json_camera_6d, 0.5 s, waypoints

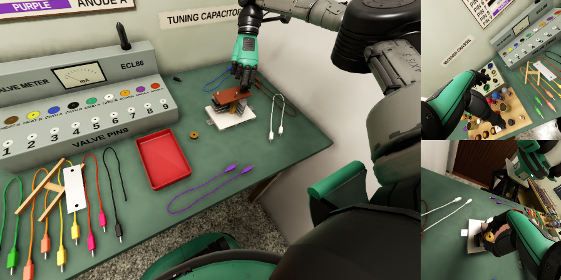R 112 -189 581, -7 57 82, -4 82 -57, 20, tips 15 29 124, 24 63 125, 6 64 125, -10 43 56, -22 42 51. L -466 111 114, -7 58 81, 46 74 -49, 96, tips 15 12 123, 21 -106 124, 4 -106 125, -13 -107 122, -28 -104 102. Base. Head -28 47. Camera 1261, 7 -58 -81
{"right": {"position": [0.112, -0.189, 0.581], "rotation": [0.996, 0.079, 0.035, -0.044, 0.817, -0.574], "gripper": 0.020, "thumb": [0.015, 0.029, 0.124], "index": [0.024, 0.063, 0.125], "middle": [0.006, 0.064, 0.125], "ring": [-0.010, 0.043, 0.056], "little": [-0.022, 0.042, 0.051]}, "left": {"position": [-0.466, 0.111, 0.114], "rotation": [0.886, -0.339, 0.317, 0.459, 0.743, -0.487], "gripper": 0.096, "thumb": [0.015, 0.012, 0.123], "index": [0.021, -0.106, 0.124], "middle": [0.004, -0.106, 0.125], "ring": [-0.013, -0.107, 0.122], "little": [-0.028, -0.104, 0.102]}, "base": [0.000, 0.000, 0.000], "head": [-0.481, 0.820]}

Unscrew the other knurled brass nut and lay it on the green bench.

{"right": {"position": [0.113, -0.188, 0.581], "rotation": [0.795, 0.526, -0.301, -0.602, 0.629, -0.491], "gripper": 0.027, "thumb": [0.014, 0.026, 0.124], "index": [0.024, 0.067, 0.126], "middle": [0.006, 0.068, 0.125], "ring": [-0.010, 0.043, 0.056], "little": [-0.021, 0.041, 0.052]}, "left": {"position": [-0.465, 0.112, 0.113], "rotation": [0.886, -0.339, 0.317, 0.459, 0.743, -0.487], "gripper": 0.096, "thumb": [0.015, 0.012, 0.123], "index": [0.021, -0.106, 0.124], "middle": [0.004, -0.106, 0.125], "ring": [-0.013, -0.107, 0.122], "little": [-0.028, -0.104, 0.102]}, "base": [0.000, 0.000, 0.001], "head": [-0.481, 0.820]}
